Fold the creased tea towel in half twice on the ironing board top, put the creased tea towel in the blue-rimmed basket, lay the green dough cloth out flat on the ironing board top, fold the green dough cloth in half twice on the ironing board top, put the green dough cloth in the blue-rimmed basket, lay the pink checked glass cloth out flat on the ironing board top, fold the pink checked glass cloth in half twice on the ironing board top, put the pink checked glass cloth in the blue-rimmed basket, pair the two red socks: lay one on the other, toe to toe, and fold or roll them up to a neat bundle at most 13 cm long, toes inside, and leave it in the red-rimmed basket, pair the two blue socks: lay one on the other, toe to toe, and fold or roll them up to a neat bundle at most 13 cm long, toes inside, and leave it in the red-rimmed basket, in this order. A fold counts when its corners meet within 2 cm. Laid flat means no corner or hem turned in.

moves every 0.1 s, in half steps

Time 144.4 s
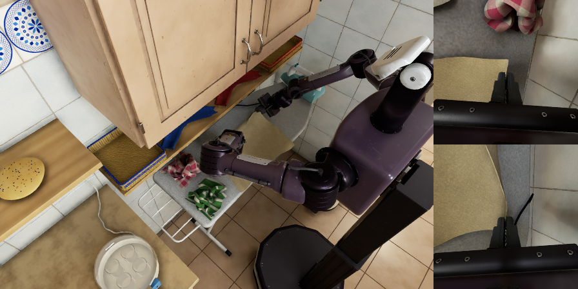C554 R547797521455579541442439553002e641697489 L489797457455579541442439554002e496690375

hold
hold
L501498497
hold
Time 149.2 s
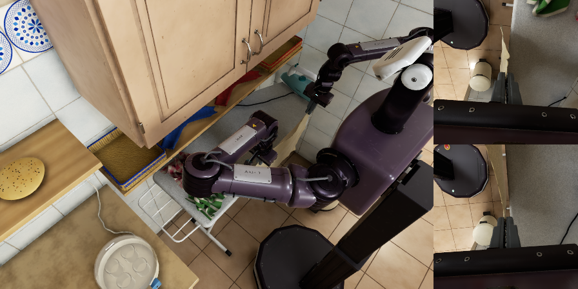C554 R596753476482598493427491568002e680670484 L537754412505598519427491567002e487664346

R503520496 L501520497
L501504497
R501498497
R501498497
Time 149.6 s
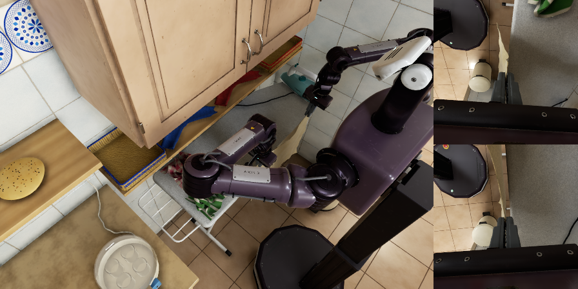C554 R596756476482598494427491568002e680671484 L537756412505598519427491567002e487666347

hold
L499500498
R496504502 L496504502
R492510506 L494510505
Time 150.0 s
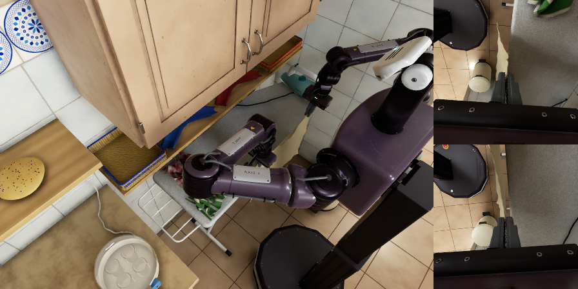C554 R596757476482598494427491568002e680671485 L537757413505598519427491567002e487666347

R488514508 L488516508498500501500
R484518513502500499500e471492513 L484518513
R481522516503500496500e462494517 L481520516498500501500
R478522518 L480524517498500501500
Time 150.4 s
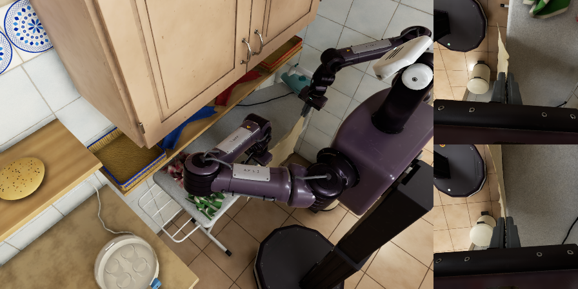C554 R592761480483598494427491568002e674671487 L534761416504598517427491567002e487668349

R478522518504500498500 L477524516498500501500
R478522518504500498500 L476522519497500504500
R478520518 L476522519
R477518521504500498500 L477520521499500503500
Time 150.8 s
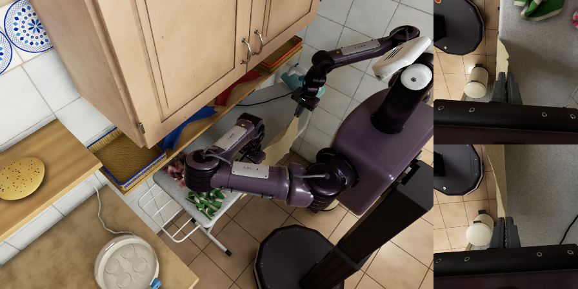C554 R587766485485599496427491567002e667672490 L528767421503599516427491568002e488670353

R475518522 L475518522499498503500
R475518522504500500500 L475516522500498504500
R473514523507502501500 L473514523501500506500
R473514523507502501500 L472514523501500506500
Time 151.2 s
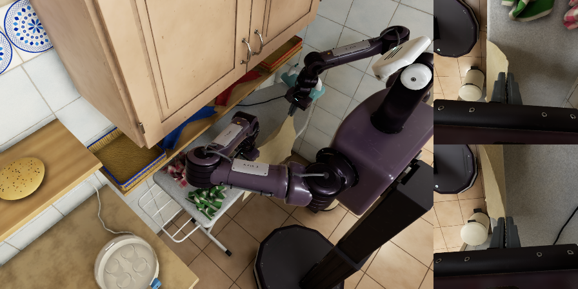C554 R581771490485599500427489567002e660673492 L522771426499599515427489567002e488672357

R472512523507500501500 L472514523501500506500
R472512525507500501500 L472512523501500506500
R472512525507500501500 L472512523501500506500
R472512523505500502500e466502504 L472512523501498506500
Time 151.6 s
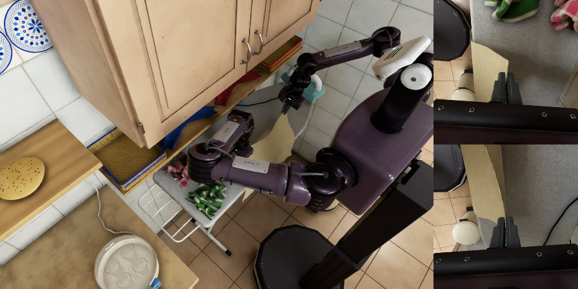C554 R574774496485599505427486567002e653675493 L515774432495599516427486567002e489673361

R472512523506502504500e465502502 L473514523502498508500e506502526
R472512525509502504500 L473514523503500510500
R472512525512500505500 L474512524505500511500
R471512526513500507500 L475514522506498512500
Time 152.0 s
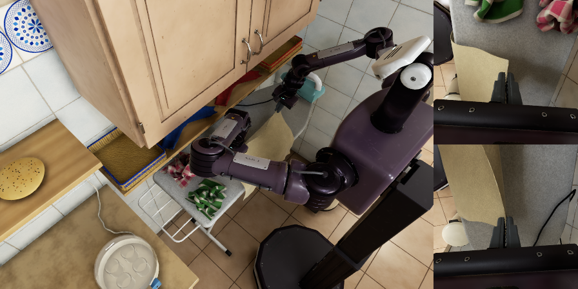C554 R568777502482598511428479566002e647676493 L509777438488598518428479566002e491674366

R470512524512502510500 L474514520506498512500
R470512524512502510500 L475516522508500512500
R471510526513500509500 L475516522509500513500
R471512526513500509500 L476516519509498513500
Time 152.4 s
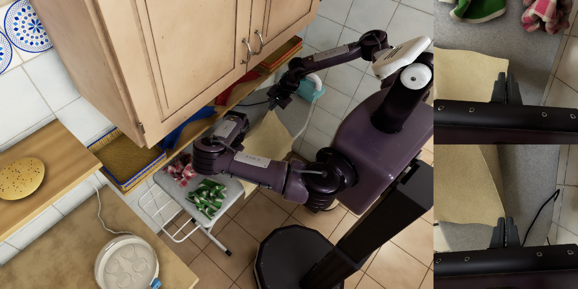C554 R561780509476595520430469564002e644678493 L503781444479595523430469564002e492677369

R472514523513502509500 L480516517509498513500
R473516523512502510500 L481518516509500513500
R477518521512500510500e479512497 L483518515509500513500
R479518520513500512500 L484520513511500512500e507510514
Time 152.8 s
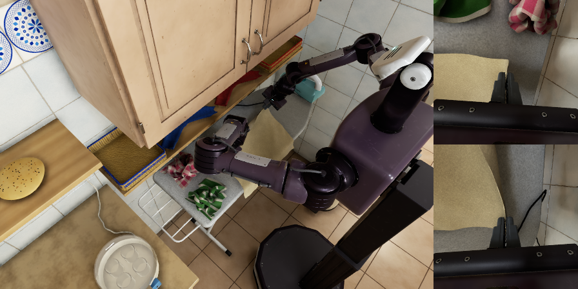C554 R554785514470591528433459562002e640681492 L499786448469591528433458561002e493680371

R479522520511500512500 L483522511511500512500
R480526517511500512500 L486522512511500512500
R481528516513500512500 L488526511511500512500
R483528515513500512500 L488528508512500510500
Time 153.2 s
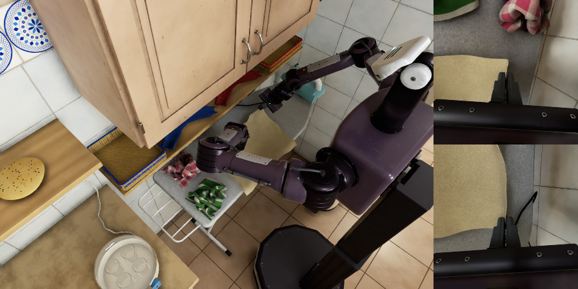C554 R550791519462585536437448558002e638686492 L495792451461585535438447558002e494683373

R484526513511500512500 L490524507512500510500
R488524511507500510500 L494520505509500509500
R492520506506500508500 L495516503506500508500
R494512505505500506500 L496512500505500504500e505518502
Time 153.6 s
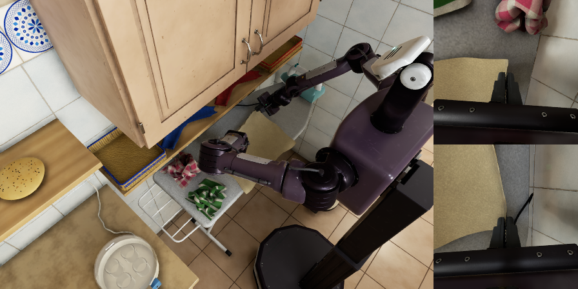C554 R546797522456580541441440554002e636691490 L493797453456580541441440554002e496687375

R498506501504500503500 L499504498504500503500e501512497
Le503508501
hold
hold
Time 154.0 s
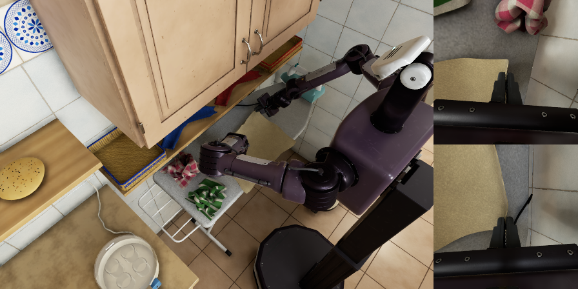C554 R546797522455579542442439553002e636692490 L493797453455579542442438553002e496689374

hold
hold
hold
L499498498
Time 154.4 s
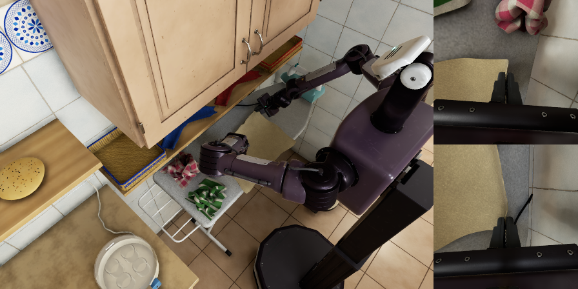C554 R546798522455579542442439554002e636692490 L493797453455579542442438553002e496689374

hold
hold
hold
R504494495501500502500 L504496494501500502500
R509490491504500503500 L507492492
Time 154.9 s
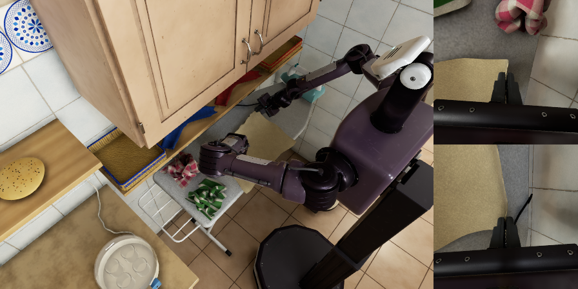C554 R547797522455579542442438553002e637692490 L493797453455578542442438553002e496689374

R512488489504500503500 L508490489502500504500
R515488486 L510488488
R519486484504500503500 L512486485504500503500
R520484481505500504500 L514484484505500504500
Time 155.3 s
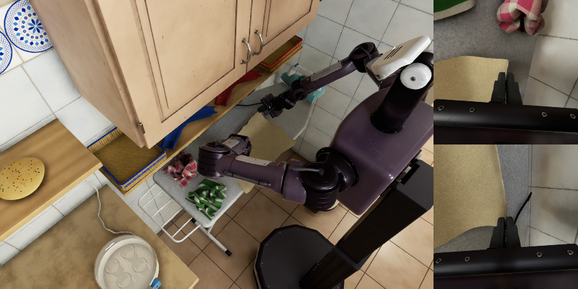C554 R550795519453577544443436552002e641690491 L496795450453577544443436552002e495687372

R520484481505500504500 L516486483505500504500
R521486480505500504500 L516486483505500504500
R521488480505500504500 L515488481505500504500
R523490479505500504500e514492502 L515490481
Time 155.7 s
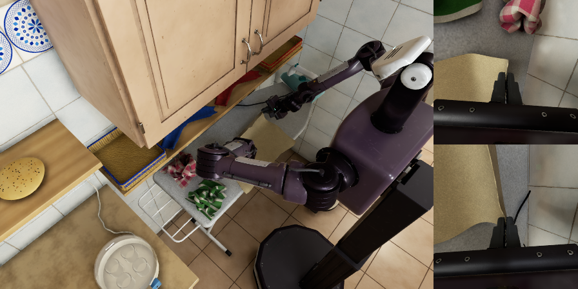C554 R555792515451574546445433550002e647689491 L499792447451574546445433550002e494687370

R523492479505500504500 L515492481503500505500
R520494478505500504500 L515494481503500505500
R521496480505500504500e523508497 L516496483505500504500e503500505
R523496479505500504500e529516494 L516496483505498504500e502498508
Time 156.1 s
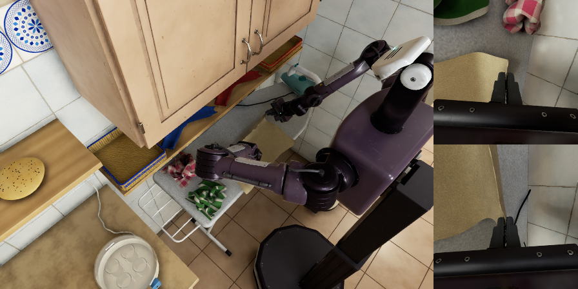C554 R559791510448571548448429548002e652688491 L503791443448571548448430548002e493686369

R523498479505502506500e524514494 L518498482505498506500e504504507
R521498480506500508500e521514494 L520500481505500506500
R521502480508500507500e522520491 L517504480505500506500
R521504480508500507500e516522492 L515504481505500506500
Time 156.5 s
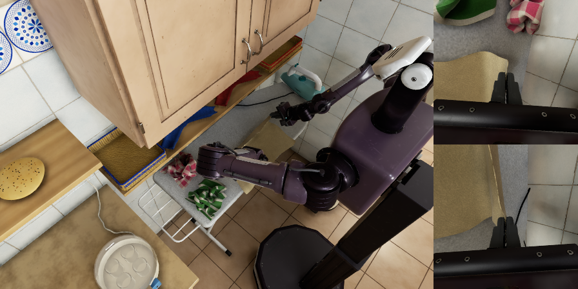C554 R564791506445566551451425545002e658692489 L507791439445567550451426545002e494687371

R521506480509500509500e513522491 L517506480505500506500
R520506478509500509500e512526489 L517506480505500506500
R521508480509500509500e506526490 L520508481505500506500
R521510480506500508500e506526490 L520510481505500506500
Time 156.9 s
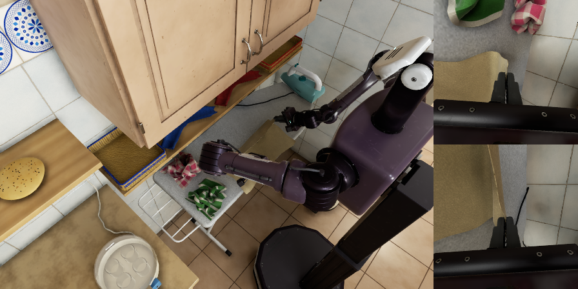C554 R569793502441559554456420540002e661697487 L511793436442562553454422542002e496688375

R520510478506500508500e507530487 L520510481505500506500
R520510478509502509500e504530487 L519512479505500506500
R520512478509502509500e502532486 L519512479505500506500
R519512479508500507500e505532484 L518512482505500506500
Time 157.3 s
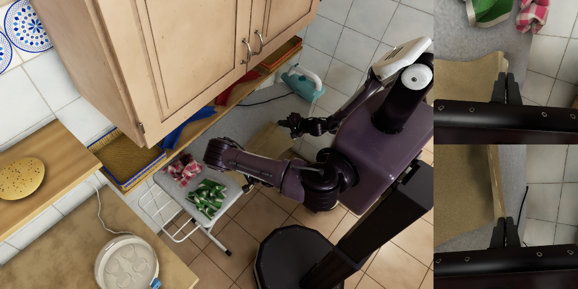C554 R573796498438553558461415536002e663703484 L515796432440557556458418539002e499691379

R520512481508500507500 L518512482505500506500e525518528
R520510481509500509500 L517512480505498506500e528522533
R518510482509500509500e500532482 L516512483505498506500e526528525
R517512480509500509500e506536477 L516512483505498506500e521532514
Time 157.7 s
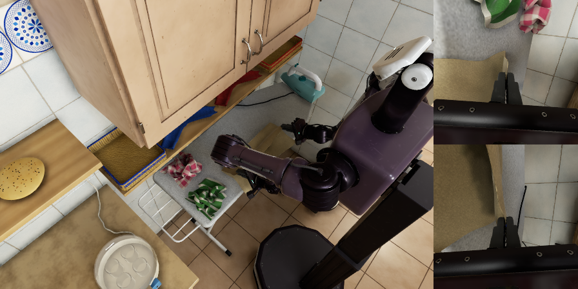C554 R577799494434545560466411531002e664710481 L519799429437552558462415535002e505696386

R519510479510500511500e502536477 L515510481505498506500
R519510479510500511500 L518512482505500506500
R517512480510500511500e496536475 L516514483505500506500
R516514483510502511500e504538469 L516514483505500506500
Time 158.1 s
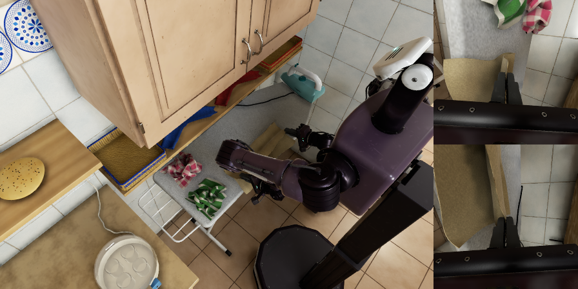C554 R581802490431536563474407524002e664717475 L522802425435547559466412532002e509703386

R518514482510502511500e507538465 L514514484505500506500
R518514482510500511500e508536462 L516514483507500505500
R518514482510500511500e508534462 L516514483507500505500
R518514482509500509500e506534459 L516516483505500506500
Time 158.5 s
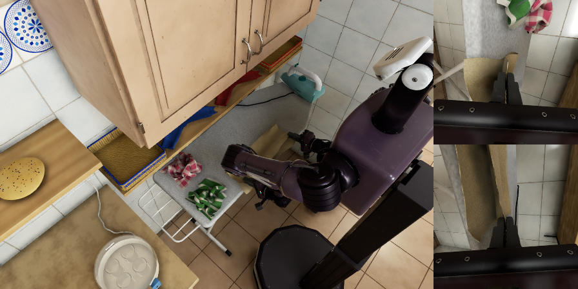C554 R585805486429526565481403517002e666726467 L526805422433541562469409527002e513709386

R516514483509500509500e505534457 L512516485505500506500
R514516484509502509500e502532456 L512516485505500506500
R512514485508502507500e501530462 L512514485505500506500
R512512487506500508500e499522467 L510510488
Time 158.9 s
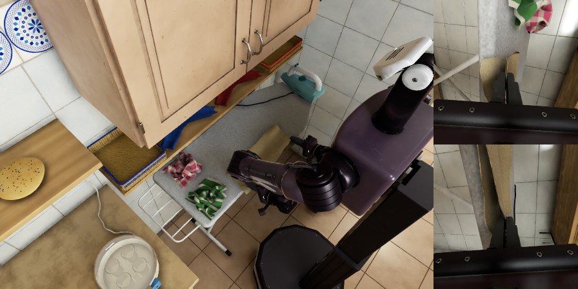C554 R588809483428517567487401512002e667733458 L529809419431536563474407524002e518716385

R509508491505500506500e497518472 L506508490504500503500
R507506492504500503500e498512479 L505506493
Re499506489 L504504494
R501500497
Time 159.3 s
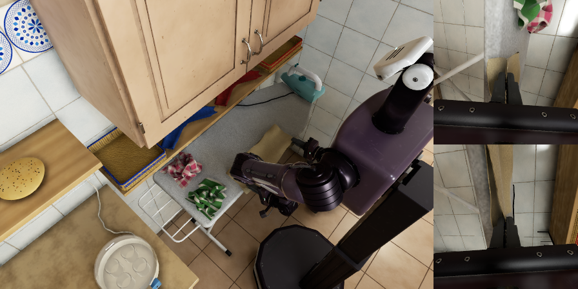C554 R590810483427514567489401510002e667735453 L530810418431534564474406523002e520719384

L501500497
hold
hold
hold
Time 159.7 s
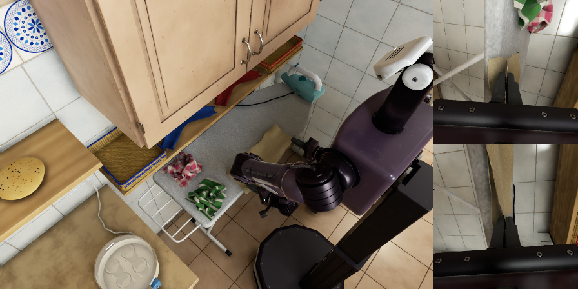C554 R590810483427515567489401510002e667735453 L530810418431534564474406523002e521719384

R501498493504500503500 L501500493
R503500489505500504500 L501500488
R503500487e503512479 L503500487
R503500487504502503500e506510477 L503500487
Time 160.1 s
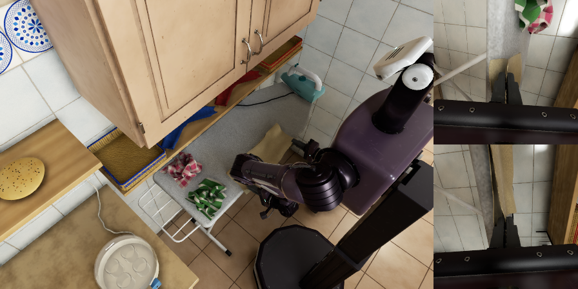C554 R590811481427512567491401508002e667737450 L530811417431535564474406523002e521719384

R504500487505502504500e500510478 L503500487
R503500489505500504500e497508481 L501500488
R501500493e499504489 L501500493
L500500496
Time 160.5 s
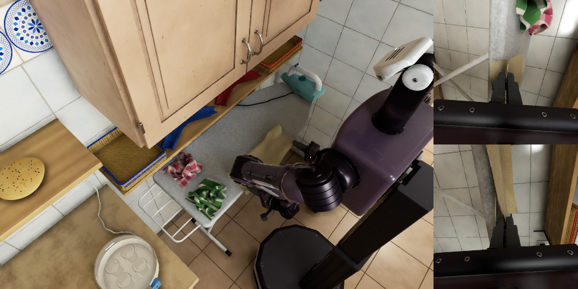C554 R591811479427509568493400506002e667739446 L531811415431535564474406523002e520720383

hold
hold
hold
R501498497500500500510 L499500498501500502510
R501498497500500500507 L499500498501500502507
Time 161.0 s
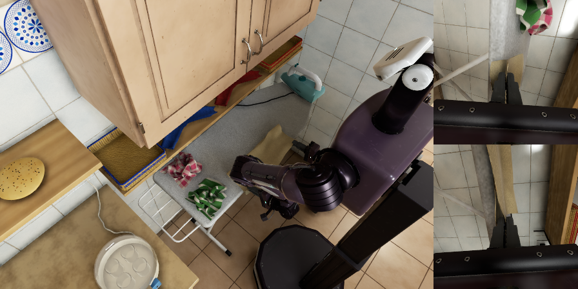C554 R591811479427509567493400506002e667739446 L531811415431534564475406523002e521721383

L501498497
hold
hold
hold
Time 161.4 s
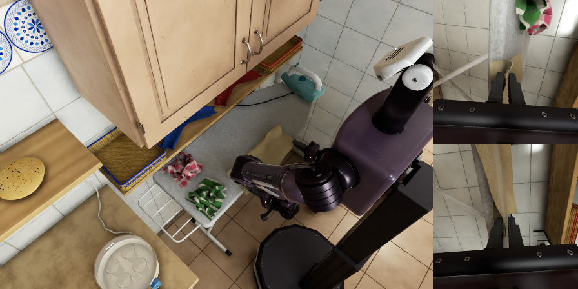C554 R591811479427509568493400506008e667739446 L531811415431534564475406523008e521721383

hold
hold
hold
hold
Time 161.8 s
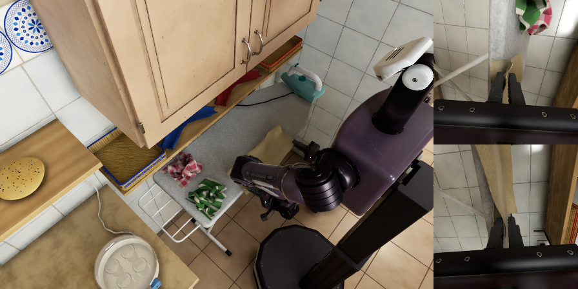C554 R591811479427509568493400506008e667739446 L531811415431534564475406523008e521721383

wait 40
R501498497500500500506 L501498497500500500506
R501496497 L501496497
R501494497 L501494497
R501494497
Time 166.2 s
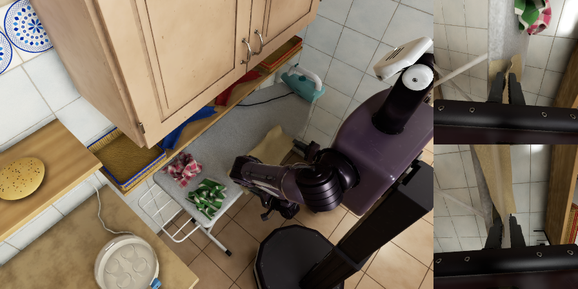C554 R591810479427509568493400506014e667738447 L531810415431534564475406523013e520720382

hold
hold
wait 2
R514498484e517500485 L514496484
R530496471500500500506e532498475 L527492473500500500506
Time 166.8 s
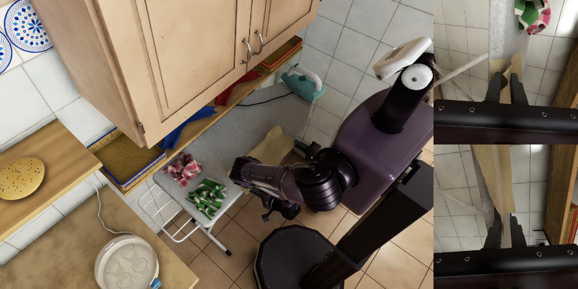C554 R593810477427509568493400506014e669738445 L533810413431534564475406523014e520721382

R535496467e530498476 L529486469
R527496473500500500515e523498479 L525482474499500498513
R515500486e514500484 L512480485495500494500e482496482
R503502496500500500525e505502488 L504478495491500491513e470484486
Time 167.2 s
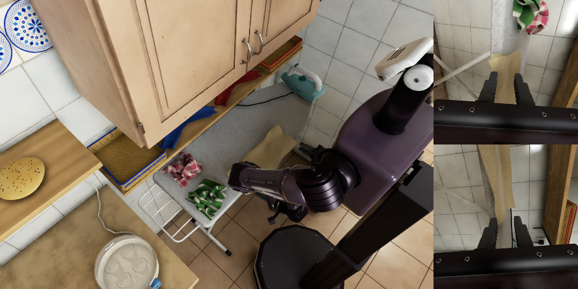C554 R598810473427509568493400506034e675738441 L537806409432538563472408526034e518722378

R497506499e499506489 L499472498489500488500
R497510499500500500510e495506487 L496464497488500486508
R497512499e494508483 L496456497489500488500
R497514499502500499507e491510482 L496452497489500488507
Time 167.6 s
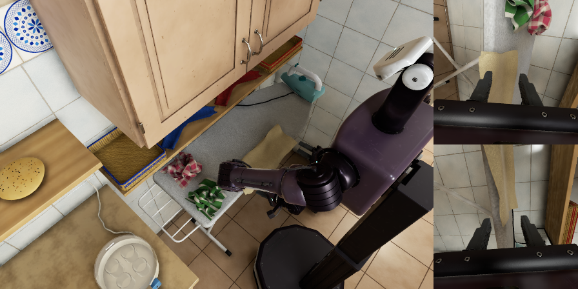C554 R597813473427509567494400506055e674739438 L537797409437551559463414534050e509715374

R497514499e489510483 L494454496490500489500
R496514500500500500500e487510484 L493458499491500491500
R498508501 L496474500
hold
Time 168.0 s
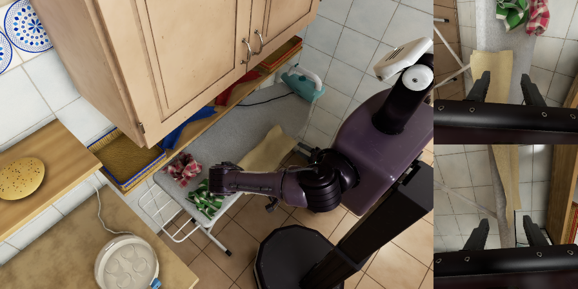C554 R596815473427509568493400506056e672741434 L535790409440557556458418539050e501709368

R502500499
hold
hold
hold
L501500497499500498500
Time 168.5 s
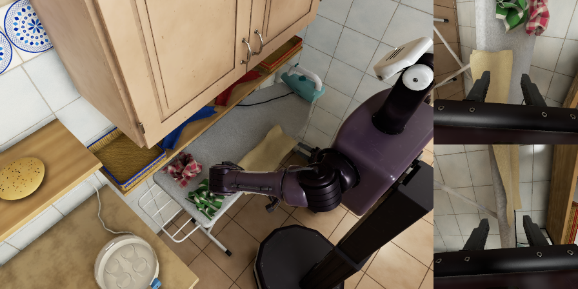C554 R596815473427509568493400506056e672741434 L535790409440557556458418539050e501709368

L504502498
L510502497498498496500
L519506497495498494500
L526508498493500490500
